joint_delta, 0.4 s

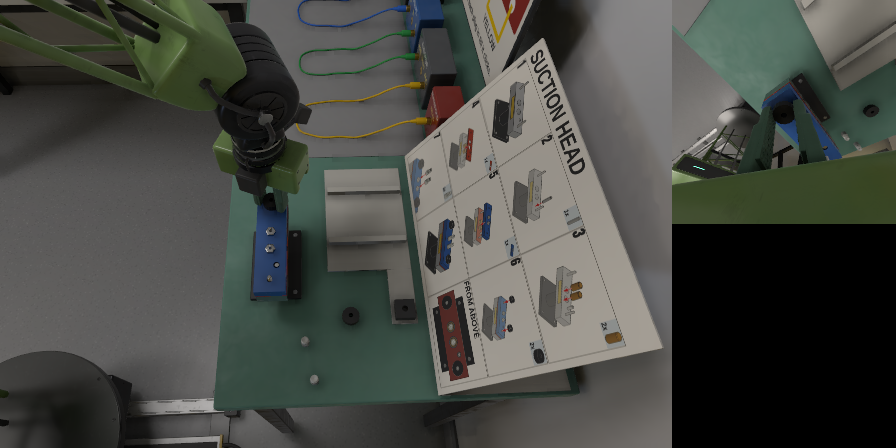R joints -7 27 111 0 41 135, 749 89 94, 0 0 -100, 80 -61 0, 24. Torso joints 537. Base. Camera 726 -272 674, 16 45 -88, 95 -30 2

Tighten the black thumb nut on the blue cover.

R500500500500500822476 B500500500
